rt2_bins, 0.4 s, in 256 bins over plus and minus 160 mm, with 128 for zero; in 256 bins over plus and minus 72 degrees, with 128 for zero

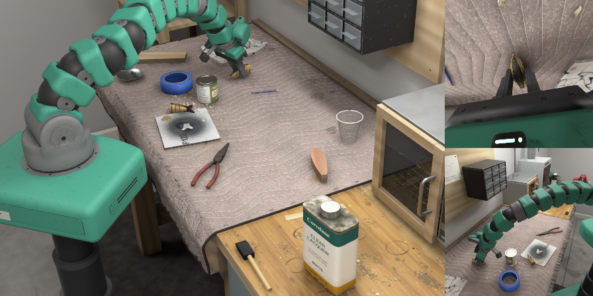R 800 -166 20, 35 -19 -92, 47 88 0, 25. Camera -1072 -898 980, 78 34 -53, 36 -93 -7

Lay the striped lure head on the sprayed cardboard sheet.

0 124 128 177 128 130 137 213
